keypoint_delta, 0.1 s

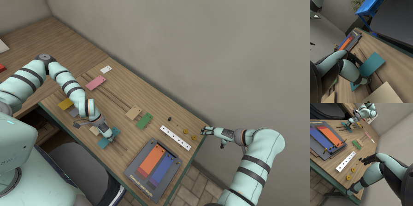R 317 574 177, 0 100 0, -79 0 61, 81, tips 13 -10 103, 18 89 104, 3 90 105. L -155 725 216, 1 100 -1, -79 1 61, 26, tips 13 -12 105, 13 -65 106, 5 -36 62. Base. Camera 1599, 10 85 51, 99 -11 0

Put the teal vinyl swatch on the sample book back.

R500500500500500500500500500t500500500i500500500m500500500 L500500500512500490488500510t501487497i502513497m500500497 B500500500
